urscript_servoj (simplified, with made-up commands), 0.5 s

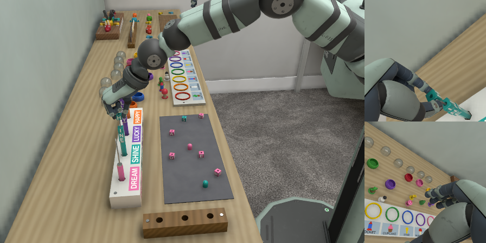R joints 156 30 36 97 58 -17 -18, 546 -265 331, 0 0 -100, 97 -26 0, 81, tips 13 -10 103, 18 89 104, 3 90 105, -11 90 102. L joints 128 15 9 71 18 -17 3, 679 301 173, 5 -13 -99, -92 -40 0, 4, tips 13 -28 104, 13 -51 105, 6 -38 54, -8 -36 48. Torso joints 700. Base. Camera 361 940 600, 19 -82 -54, -98 -22 -1
right: servoj([2.7293, 0.5151, 0.6260, 1.6907, 1.0098, -0.3002, -0.3173])
right: rq_move(0)
right: set_thumb([0.013, -0.010, 0.103])
right: set_index([0.018, 0.089, 0.104])
right: set_middle([0.003, 0.090, 0.105])
right: set_ring([-0.011, 0.090, 0.102])
left: servoj([2.2359, 0.2613, 0.1558, 1.2477, 0.3073, -0.2920, 0.0580])
left: rq_move(243)
left: set_thumb([0.013, -0.028, 0.104])
left: set_index([0.013, -0.051, 0.105])
left: set_middle([0.006, -0.038, 0.054])
left: set_ring([-0.008, -0.036, 0.048])
set_torso([0.700])
set_base([0.000, 0.000, 0.0000])

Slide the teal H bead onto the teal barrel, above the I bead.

left: servoj([2.1858, 0.2669, 0.1578, 1.2518, 0.2904, -0.2406, 0.0650])
left: rq_move(255)
left: set_thumb([0.014, -0.034, 0.103])
left: set_index([0.014, -0.045, 0.104])
set_base([0.000, 0.000, -0.0004])
